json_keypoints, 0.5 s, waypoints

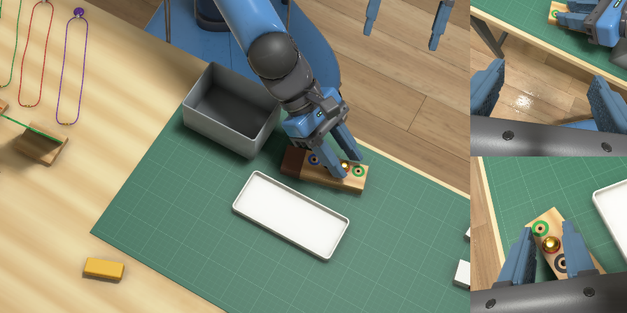R 615 146 46, 54 53 -65, 70 -72 -1, 32. L 457 235 178, 59 -21 -78, -30 -95 3, 94. Camera 1158 -89 1203, -44 4 -90, 6 100 2
{"right": {"points": [550.1, 82.1, 125.0, 596.8, 164.3, 46.6, 632.8, 127.4, 46.4]}, "left": {"points": [386.6, 260.5, 272.3, 439.8, 181.1, 180.0, 474.5, 289.6, 177.0]}}

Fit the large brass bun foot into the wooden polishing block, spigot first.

{"right": {"points": [529.8, 62.0, 172.9, 554.5, 166.5, 94.7, 634.2, 84.9, 94.0]}, "left": {"points": [386.9, 260.7, 272.2, 440.1, 181.3, 179.9, 474.8, 289.9, 177.0]}}
